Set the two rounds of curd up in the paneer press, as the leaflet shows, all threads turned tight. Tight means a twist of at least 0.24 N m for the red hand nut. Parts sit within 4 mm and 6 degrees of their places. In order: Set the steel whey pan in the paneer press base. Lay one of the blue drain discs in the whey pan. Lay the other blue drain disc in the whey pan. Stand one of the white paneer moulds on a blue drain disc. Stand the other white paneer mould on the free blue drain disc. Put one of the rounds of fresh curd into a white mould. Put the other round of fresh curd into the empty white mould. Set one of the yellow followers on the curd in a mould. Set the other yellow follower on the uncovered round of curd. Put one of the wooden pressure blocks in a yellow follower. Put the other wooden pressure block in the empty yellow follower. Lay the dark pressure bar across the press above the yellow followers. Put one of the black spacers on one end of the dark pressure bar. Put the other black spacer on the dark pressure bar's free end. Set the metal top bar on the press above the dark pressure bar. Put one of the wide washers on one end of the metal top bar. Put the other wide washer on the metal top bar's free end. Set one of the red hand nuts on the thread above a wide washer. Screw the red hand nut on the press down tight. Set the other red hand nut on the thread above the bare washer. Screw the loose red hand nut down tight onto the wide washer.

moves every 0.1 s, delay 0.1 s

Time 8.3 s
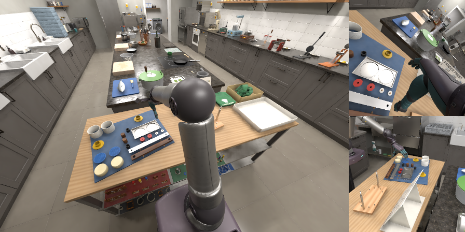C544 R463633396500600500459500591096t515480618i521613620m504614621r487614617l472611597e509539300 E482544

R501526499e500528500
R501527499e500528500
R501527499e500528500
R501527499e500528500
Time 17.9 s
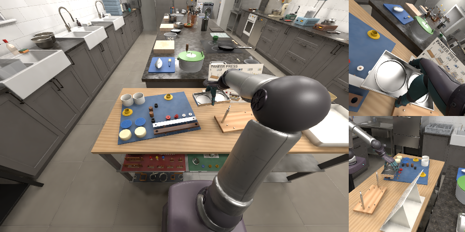C548 R557619395500600501490499599096t514487622i521609622m504610624r488612619l472602603e549536286 E500548

R551474486
R551474486
R551474486
R551475486499499500500
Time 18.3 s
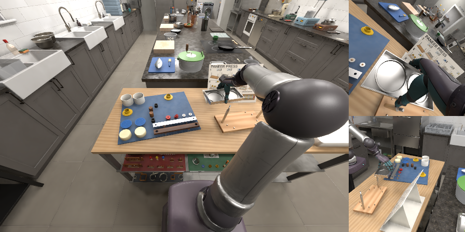C548 R573611391499600501490499599096t514487622i521609622m504610624r488612619l472602603e552536283 E500548

R551475486
R552477486t497543501r501488503
R553480485
R553485485
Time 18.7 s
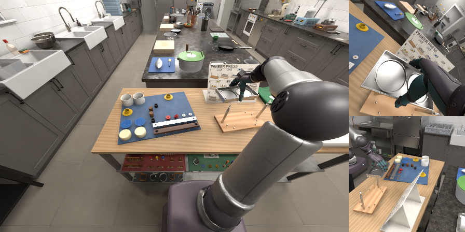C548 R589604387499600500489500599096t514487622i521609622m504610624r488612619l472602603e556537283 E500548

R553491485
R547501487
R538513489
R526527492
